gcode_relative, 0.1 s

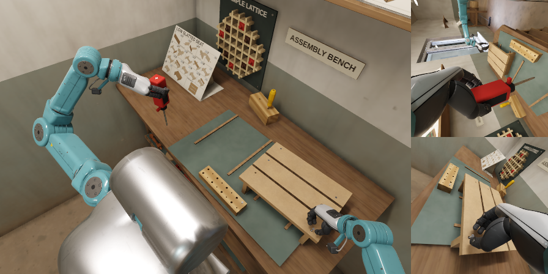R 483 -247 145, -6 0 -100, 58 81 -4, 17, tips 15 31 124, 24 63 125, 7 63 126. L 379 378 452, 79 6 -61, -7 100 0, 36, tips 15 -21 124, 24 -72 126, 6 -71 125. Base. Camera 21 -173 959, 47 44 -77, 68 -73 0

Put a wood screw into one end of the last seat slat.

T1 G91 G1 X0.0 Y0.2 Z9.3 A0.0 B0.0 C0.0 S17.3
T2 G91 G1 X0.0 Y0.0 Z0.0 A0.0 B0.0 C0.0 S20.4
